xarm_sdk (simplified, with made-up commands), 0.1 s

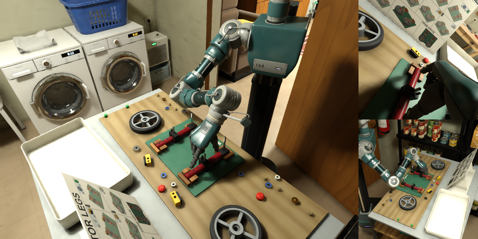R 554 -83 79, -1 0 -100, 91 -42 -1, 71, tips 15 -12 123, 15 106 124, 6 43 77, -10 40 66, -21 40 59. Base. Camera 1060 118 703, -67 -39 -64, -47 88 -5
arm.set_servo_cartesian([554.0, -83.0, 79.2, -179.5, 0.0, 65.4])
arm.set_gripper_position(630)
arm.move_thumb(14.8, -11.8, 123.1)
arm.move_index(15.1, 105.9, 123.6)
arm.move_middle(6.0, 42.7, 76.7)
arm.move_ring(-9.8, 40.2, 66.1)
arm.move_little(-21.1, 39.8, 59.1)
base.move(0.0, 0.0, 0.0)

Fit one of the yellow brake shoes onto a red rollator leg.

arm.set_servo_cartesian([557.0, -83.4, 88.7, -179.4, -0.1, 67.9])
arm.set_gripper_position(559)
arm.move_thumb(14.8, -3.8, 124.1)
arm.move_index(15.1, 97.9, 125.6)
arm.move_middle(6.1, 43.1, 74.6)
arm.move_little(-21.3, 38.8, 60.0)
